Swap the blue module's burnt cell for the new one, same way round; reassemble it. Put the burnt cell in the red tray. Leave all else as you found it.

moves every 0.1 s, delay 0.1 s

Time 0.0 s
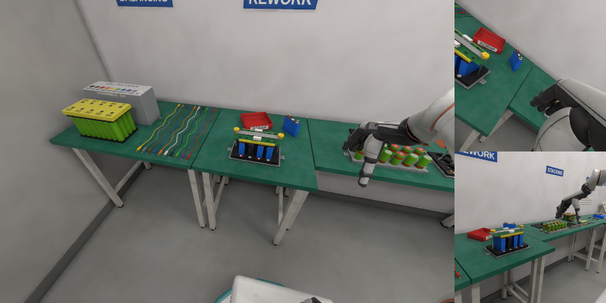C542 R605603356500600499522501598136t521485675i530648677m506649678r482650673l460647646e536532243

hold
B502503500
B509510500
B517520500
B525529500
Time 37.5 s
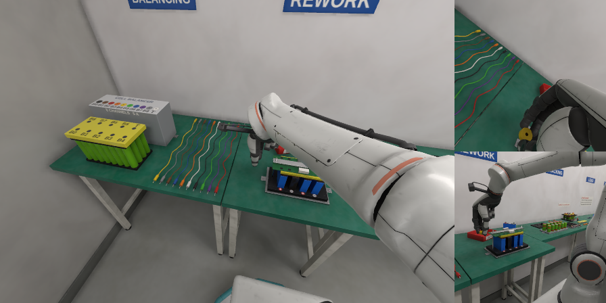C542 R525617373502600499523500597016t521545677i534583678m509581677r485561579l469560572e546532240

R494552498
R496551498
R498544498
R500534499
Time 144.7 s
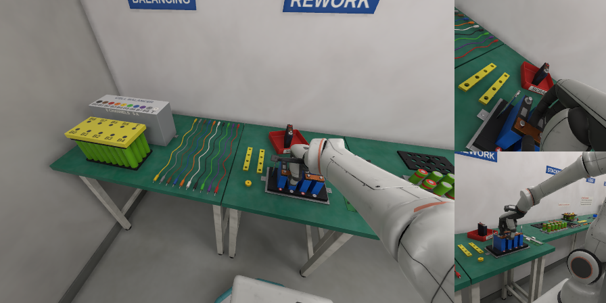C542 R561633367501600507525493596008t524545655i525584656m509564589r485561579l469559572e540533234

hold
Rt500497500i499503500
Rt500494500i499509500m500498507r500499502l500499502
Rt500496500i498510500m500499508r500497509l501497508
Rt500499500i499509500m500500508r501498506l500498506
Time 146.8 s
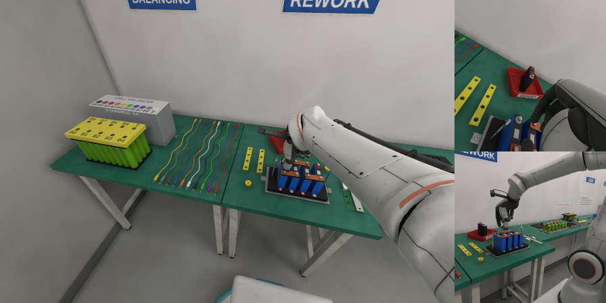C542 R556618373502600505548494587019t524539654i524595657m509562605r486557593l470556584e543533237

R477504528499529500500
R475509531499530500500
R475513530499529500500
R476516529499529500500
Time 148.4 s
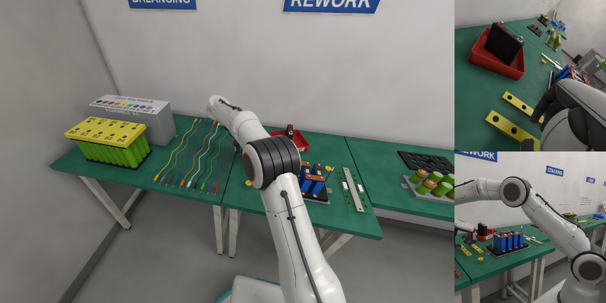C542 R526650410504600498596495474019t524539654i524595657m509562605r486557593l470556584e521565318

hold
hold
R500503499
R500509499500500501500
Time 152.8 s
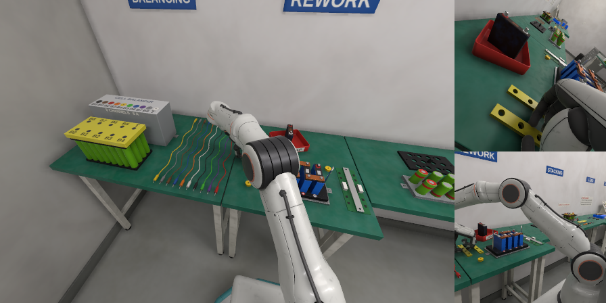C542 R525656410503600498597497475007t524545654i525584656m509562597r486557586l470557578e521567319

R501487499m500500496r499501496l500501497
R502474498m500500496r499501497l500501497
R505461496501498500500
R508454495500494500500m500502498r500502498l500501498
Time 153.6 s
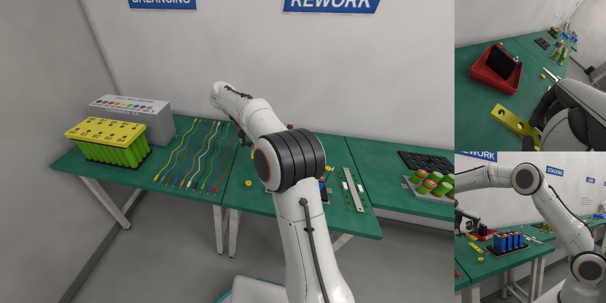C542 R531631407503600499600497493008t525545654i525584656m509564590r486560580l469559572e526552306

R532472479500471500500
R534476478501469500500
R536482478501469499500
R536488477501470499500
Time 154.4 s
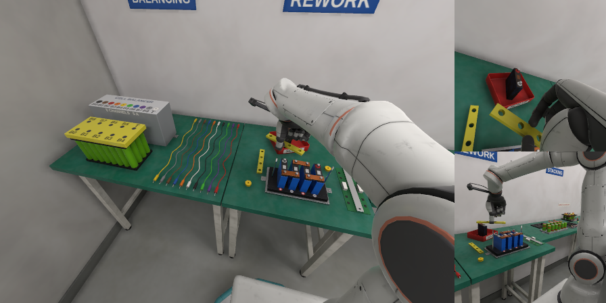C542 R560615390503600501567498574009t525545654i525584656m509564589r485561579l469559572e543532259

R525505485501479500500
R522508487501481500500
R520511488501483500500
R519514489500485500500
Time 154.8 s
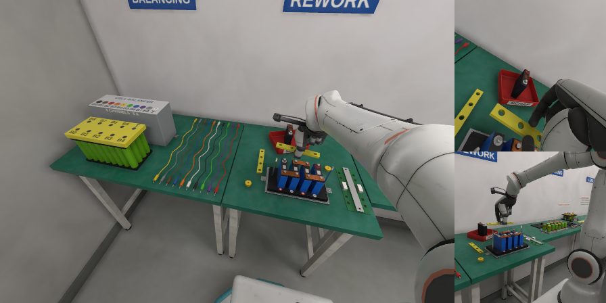C542 R570618384502600501539498592009t525545654i525584656m509564589r485561579l469559572e543531251

R514515493501491500500
R507517496
R502511498500500500500
hold
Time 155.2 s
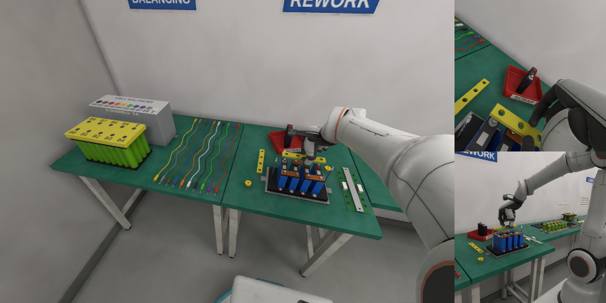C542 R576625381502600502524497597009t525545655i525584656m509564589r485561579l469559572e543531251

R500499499
hold
hold
R500501500
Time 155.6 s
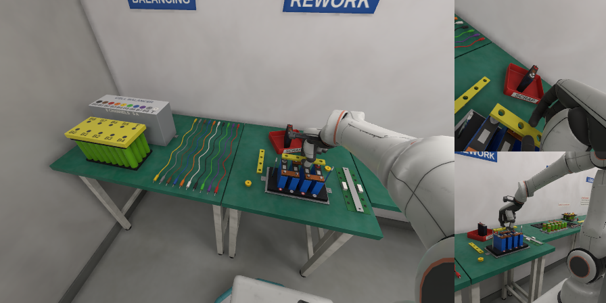C542 R576626380502600502525498597009t525545655i525584656m509564589r485561579l469559572e543531251

R500504500
R500506499499499500500
R500505499
R500504499
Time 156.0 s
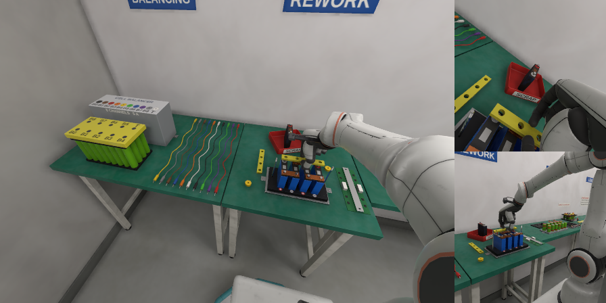C542 R576628380502600501524498597009t525545655i525584656m509564589r485561579l469559572e543531252

R500505499
R500505499
R500503499
hold
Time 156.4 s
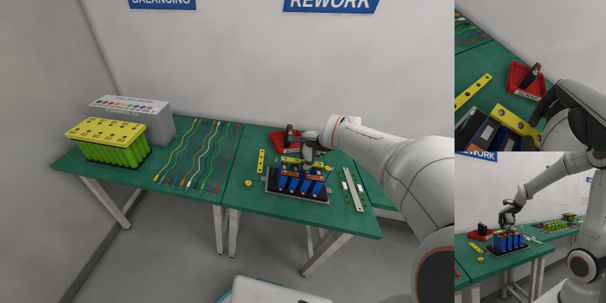C542 R576630380502600501524498597009t525545654i525584656m509564589r485561579l469559572e543531252

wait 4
R500501500
hold
hold
R500499499
hold
hold
hold
Rt500507497
hold
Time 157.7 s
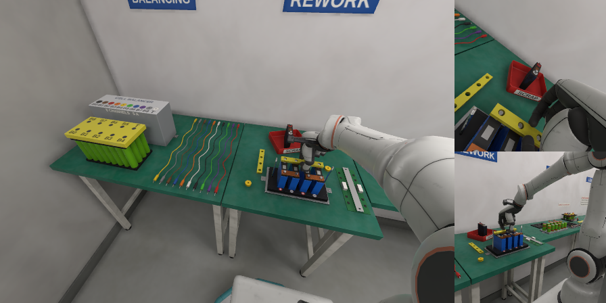C542 R576630380502600501524498597009t525545654i525584656m509564589r485561579l469559572e543531252

R500500500t500504499i501497499
Rt501500500i500499500
Rt500499500i500501500
Rt500498500i499502500
Rt500498500i500502500
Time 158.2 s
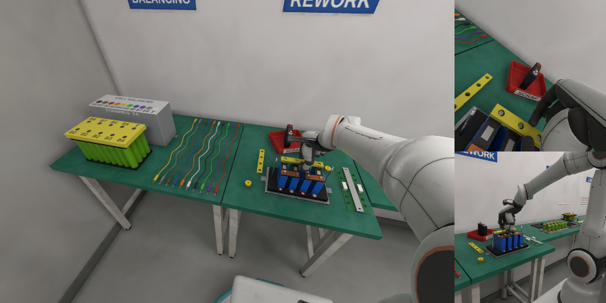C542 R576630380502600501524498597011t524543655i525586656m509564589r485561579l469559572e543531253

Rt500497500i500503500
Rt500494500i499508500m500498506r500498505l501498505
Rt500496500m500497510l500498504
Rm500497511r501496506l501497508
Rm500500509r500498507l501499504
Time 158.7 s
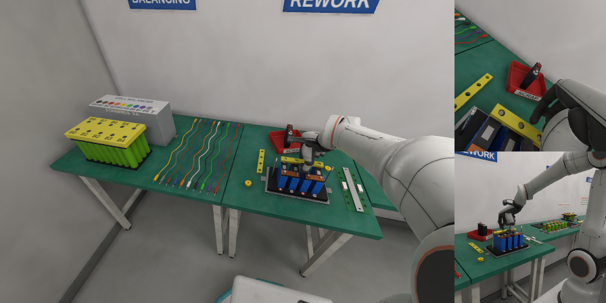C542 R576630380502600501524498597019t524538654i524593656m509562595r485559583l469557575e543531253

Rm499501506r500499506
Rr500501505l501500502
Rt500501500m500500502r500500503l500500502
Rr500500503l500500502
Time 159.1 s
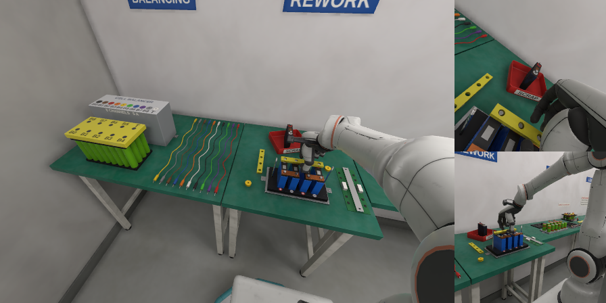C542 R576630380502600501524498597020t524537655i524595657m509562604r486557591l469556580e543531253

Rl500500503
hold
Rl501500502
R500495499l501499501
R500488499
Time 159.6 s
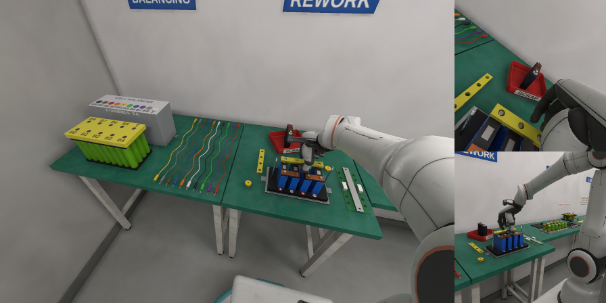C542 R576630380502600501524498597019t524538655i524595657m509562605r486557594l469556584e543531253

R497484501500503500500
R493487505500509501500
R489490508500515500500
R487493509500518500500
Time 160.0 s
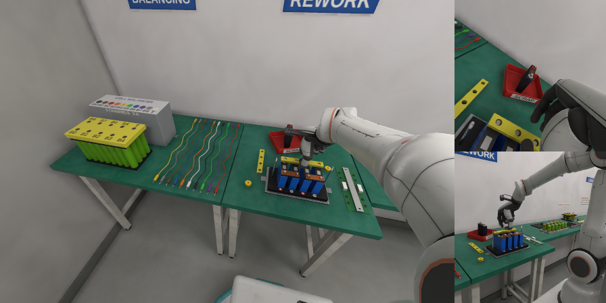C542 R574624382501600501533498594019t524538655i524595657m509562605r486557594l470555585e543531251

R487495509500518500500
R485496510500520500500
R481496513500525499500
R478496516500528499500
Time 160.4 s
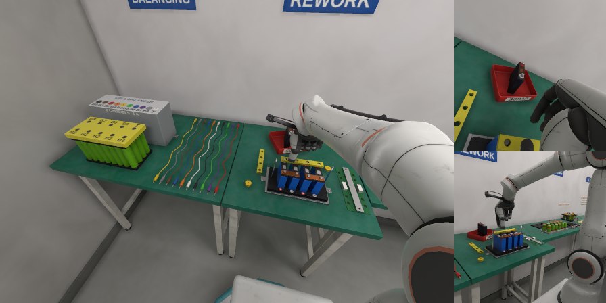C542 R568622386502600501560498580019t524538655i524595657m509562605r486557594l470555585e543531255

R477499518500530499500
R475502519500531499500
R475505519499531500500
R475509518499531500500
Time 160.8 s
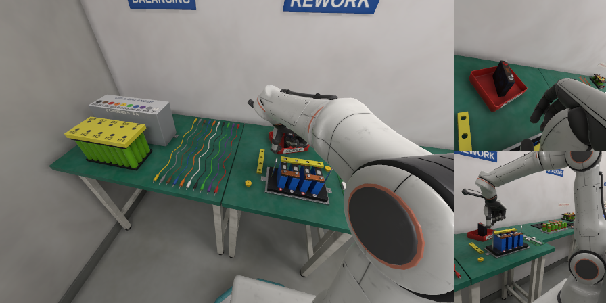C542 R558622394504600501589496545019t524538655i524595657m509562605r486557594l470555585e541533270

R475514517499531500500
R475520517499531500500
R477528517499531500500
R479537515499528501500
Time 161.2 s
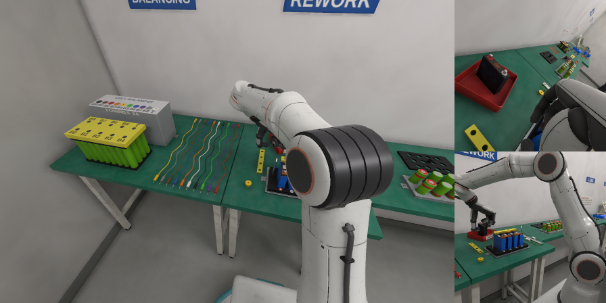C542 R547628402505600500600495499019t524538655i524595657m509562605r486557594l470555585e534542294

R485543510499519501500
R490543506499510501500
R495534502500504501500
R499523500
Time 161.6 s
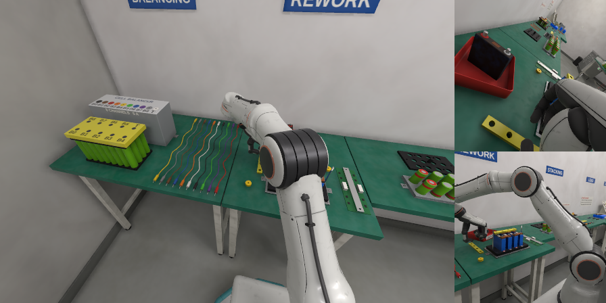C542 R541646406505600498597495475019t524538655i524595657m509562605r486557594l470555585e528556312

R500511498
hold
hold
hold
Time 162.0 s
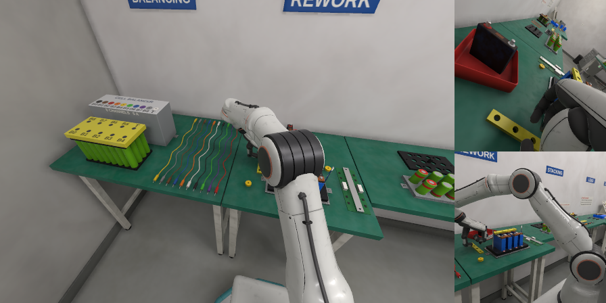C542 R541650406504600498597496474019t524538655i524595657m509562605r486557594l470555585e528558313

hold
hold
R501498499
hold
hold
R501499499
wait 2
R501503499
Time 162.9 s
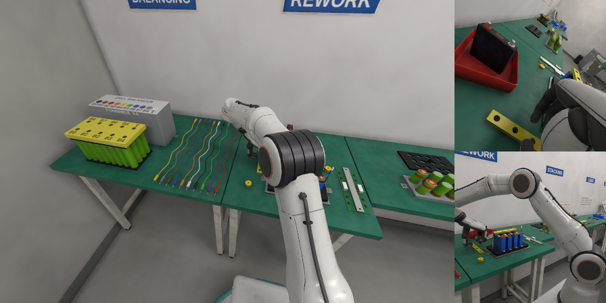C542 R541650406504600498597496474019t524538655i524595657m509562605r486557594l470555585e528558313

R501509499500500501500
R501512499
R501509499
R501505499
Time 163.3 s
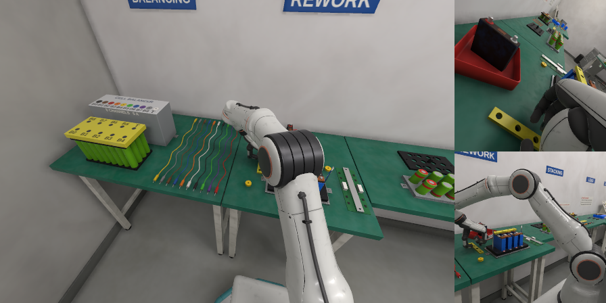C542 R541653406503600498597496475019t524538655i524595657m509562605r486557594l470555585e528559314

hold
hold
hold
hold
R501501499
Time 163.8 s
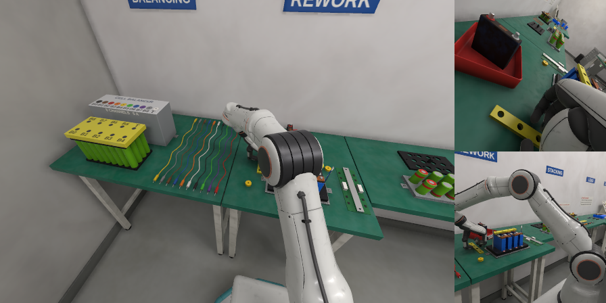C542 R541655406503600498597496474019t524538655i524595657m509562605r486557594l470555585e528559314

R501503499
R500504499
R500503499
R501499499
hold
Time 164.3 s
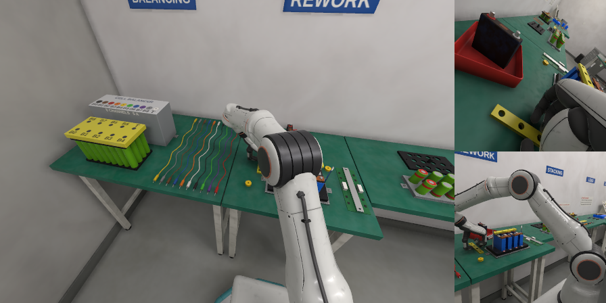C542 R541656406503600499597496475019t524539654i524595656m509562605r486557594l470555585e528559315

hold
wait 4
R500500499t500502500i500497500
Rt500504500i500495500
Rt500504500
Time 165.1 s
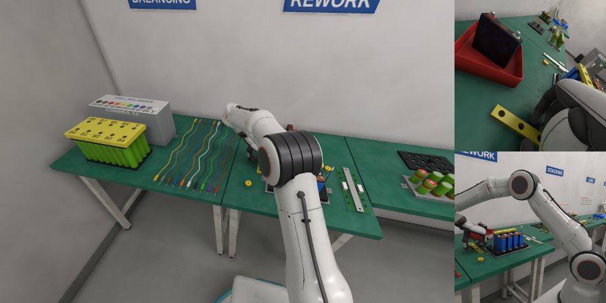C542 R541656406503600498597496475017t524539654i524594656m509562605r486557594l470555585e528559315

Rt500503500i501495500
Rt500502500i501495500
Rt500499500i501495500
Rt500497500i500495500
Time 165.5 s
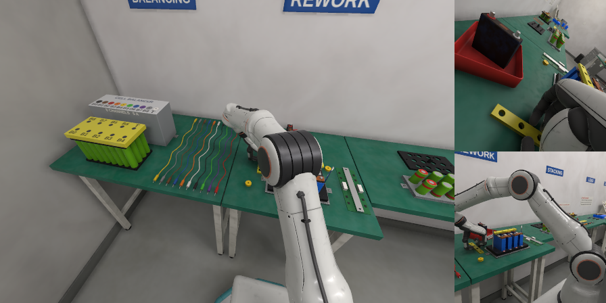C542 R541656406503600498597496474010t524543654i525587656m509562605r486557594l470555585e528559315

Ri500495500
Rt500502500i500499500
Rt500506499i500498499m500500498r500500497l500501498
Rt501508498i501496497m500499495r500500496l501501496
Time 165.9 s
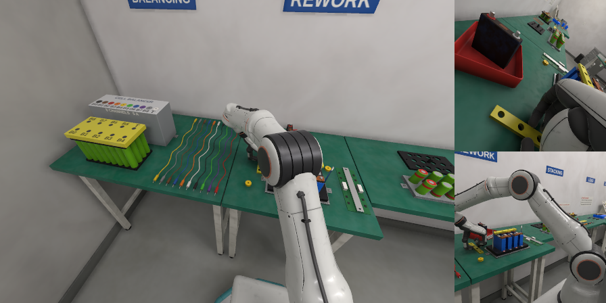C542 R541656406503600498597496474010t524541654i525584656m509562605r486557594l470555585e528559315

Rt501507498i501495497r500500496
Rt501508498i501493497m500500495r500500496l501501496
Rm500500495r500500496l501501496
Rr500501496
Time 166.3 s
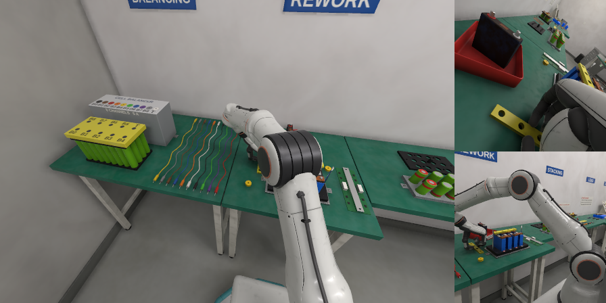C542 R541656406503600498597497475007t524544654i525584656m509561599r486557588l470557579e528559315

Rm500500496r500501496l500501497
Rm500500496r500501496l500501497
R501497499
R501487499m500501497r499501497l500501497
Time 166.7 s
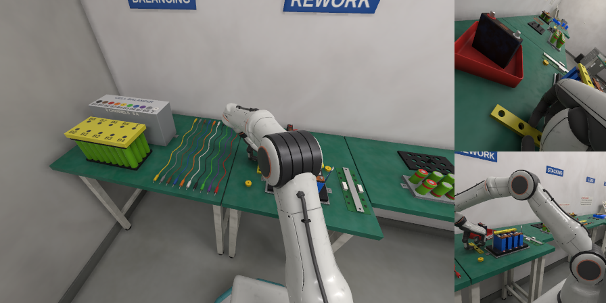C542 R541656406503600498597497475007t524544654i525584656m509561593r486558583l470558575e528559315

R501473499
R501458498500498500500m500502498r499502498
R502450497500496500500
R504447494500491500500
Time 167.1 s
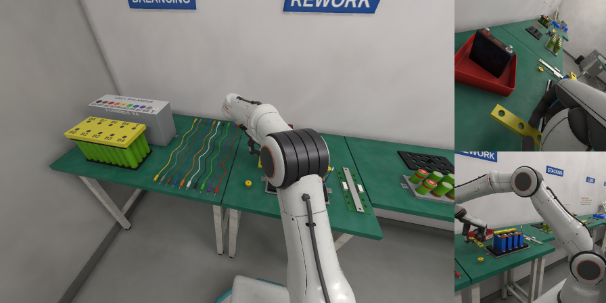C542 R541643406503600498597497476008t524544654i525584656m509563590r486559581l469559573e529556312

R506446491500485500500m500501499r500502499
R511448485500479499500
R515452479500475500500
R519464474500473500500
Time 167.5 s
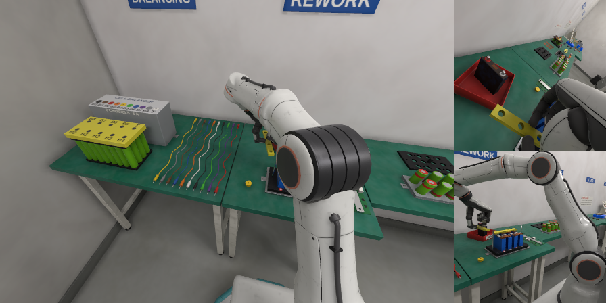C542 R545620401504600499600496502009t524544654i525584656m509564589r486561580l469559573e532545298

R521474471500473500500
R523485468500473500500
R524492466500472500500
R526498463501471500500
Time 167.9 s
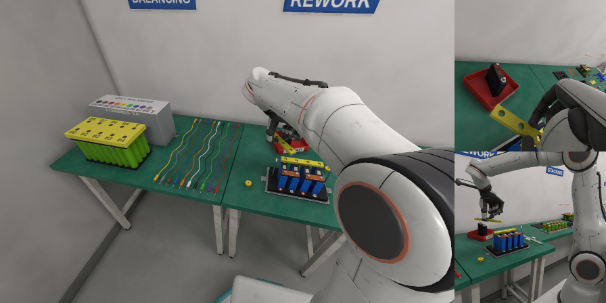C542 R554611389503600500590497543009t524544654i525584656m509564589r486561580l469559573e540534272

R528504461501470500500
R526509463500470500500
R522511469500473500500
R519513475501476501500
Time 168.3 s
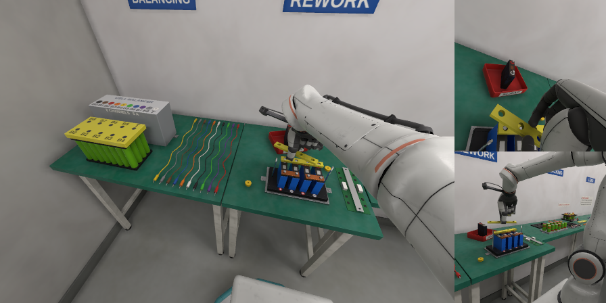C542 R565613374503600501562498578009t524544654i525584656m509564589r486561580l469559573e543532245

R516513480501479501500
R512512485500482500500
R510512488500483499500
R508514491500487500500
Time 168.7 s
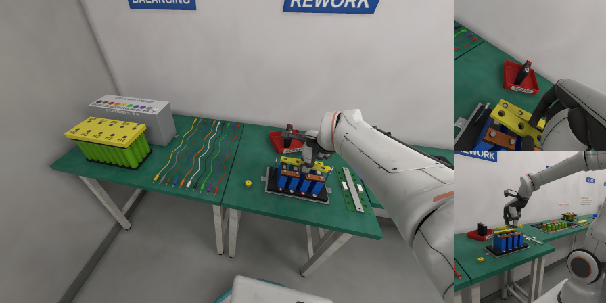C542 R570619366502600502535498594009t525544654i525584656m509564589r486561580l469559573e539533234

R505517494500493500500
R502514497
R500506499
hold
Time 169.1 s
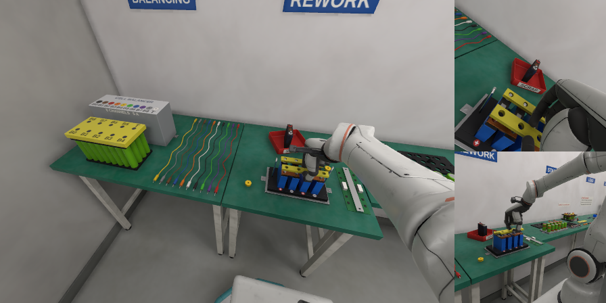C542 R572625364502600502525498597009t524544654i525584656m509564589r486561580l469559573e538533234

hold
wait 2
R501500500
R500500501
hold
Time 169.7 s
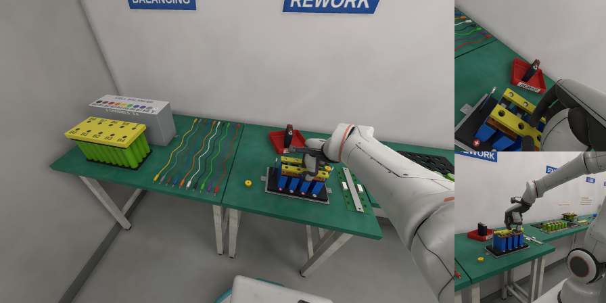C542 R572625364502600502526498597009t524544654i525584656m509564589r486561580l469559573e538533234

hold
hold
R500501499
R500503499500499500500
R500505499
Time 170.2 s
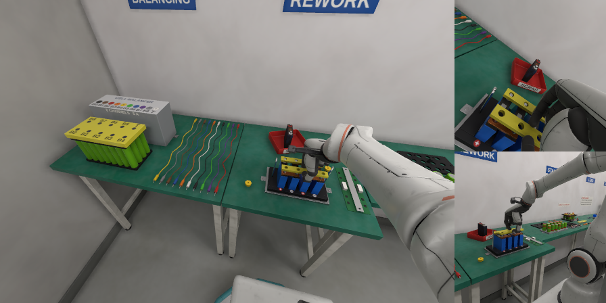C542 R572626364502600502526498597009t525544654i525584656m509564589r486561580l469559573e538533234

R500506499
R500505499
R500504499
R501504499
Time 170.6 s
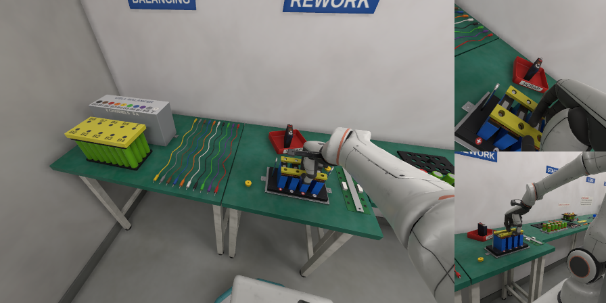C542 R572628364502600502525498597009t524544654i525584656m509564589r486561580l469559573e538533235

R501505500
R500503500
hold
hold
